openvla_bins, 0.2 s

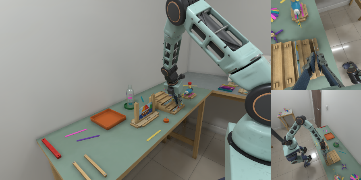R 283 80 947, 36 69 63, 74 21 -64, 8. Base. Camera 476, -4 -94 -35

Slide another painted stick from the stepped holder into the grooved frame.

128 139 132 128 128 128 17 128 128 128
